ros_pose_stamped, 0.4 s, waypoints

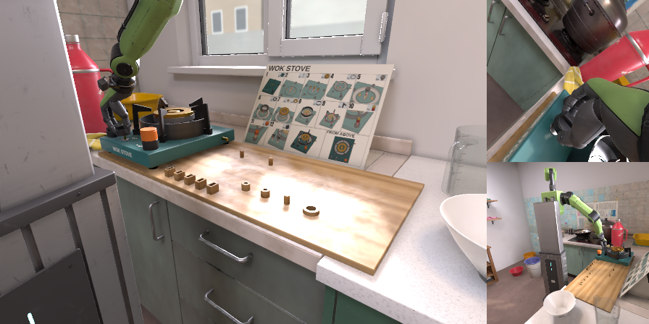R 241 -484 897, -3 -21 -98, 100 -8 -1, 31, tips 14 24 124, 24 70 126, 6 70 125, -10 43 56. Base. Camera -469 91 1097, 43 -83 -35, -89 -46 -2
pose: {position: {x: 0.2414, y: -0.4843, z: 0.8973}, orientation: {x: 0.731, y: 0.674, z: -0.083, w: 0.069}}
gripper: {position: 0.0315}
thumb: {thumb_x: 0.0142, thumb_y: 0.0237, thumb_z: 0.1243}
index: {index_x: 0.0243, index_y: 0.0702, index_z: 0.1256}
middle: {middle_x: 0.0062, middle_y: 0.0703, middle_z: 0.1254}
ring: {ring_x: -0.0103, ring_y: 0.0433, ring_z: 0.0557}
base: {forward: 0.0000, left: 0.0000, turn_left: 0.000}

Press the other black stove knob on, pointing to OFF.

pose: {position: {x: 0.2403, y: -0.4862, z: 0.8974}, orientation: {x: 0.727, y: 0.679, z: -0.082, w: 0.069}}
gripper: {position: 0.0171}
thumb: {thumb_x: 0.0169, thumb_y: 0.0475, thumb_z: 0.1180}
index: {index_x: 0.0227, index_y: 0.0580, index_z: 0.1224}
middle: {middle_x: 0.0059, middle_y: 0.0589, middle_z: 0.1212}
ring: {ring_x: -0.0103, ring_y: 0.0424, ring_z: 0.0556}
